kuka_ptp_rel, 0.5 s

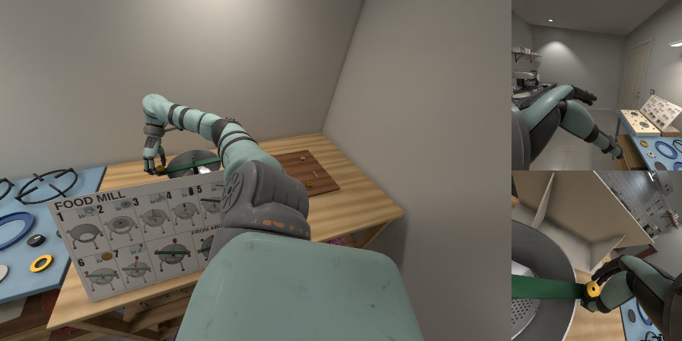R joints 36 69 -21 57 150 -122 -55, 430 -498 170, 0 1 -100, 5 100 1, 33, tips 13 16 104, 17 62 106, 3 62 105. L joints 29 123 18 133 -121 70 -72, 390 249 585, 70 -47 -54, -67 -69 -27, 81, tips 13 10 103, 18 -89 104, 3 -89 105. Torso joints 350. Base. Head -80 43. Camera 23 -82 626, 10 -72 -69, -98 -17 3

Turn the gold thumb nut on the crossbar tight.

R: PTP_REL {A1 -0.69, A2 0.33, A3 0.42, A4 0.89, A5 -0.81, A6 1.46, A7 0.57}
R: GRIP(22.3)
R: SET_thumb({thumb_x -0.3, thumb_y 1.3, thumb_z 0.1})
R: SET_index({index_x -0.7, index_y -7.9, index_z 0.4})
R: SET_middle({middle_x 0.0, middle_y -10.2, middle_z 0.0})
L: PTP_REL {A1 -0.06, A2 0.06, A3 0.05, A4 -0.01, A5 0.03, A6 -0.05, A7 0.05}
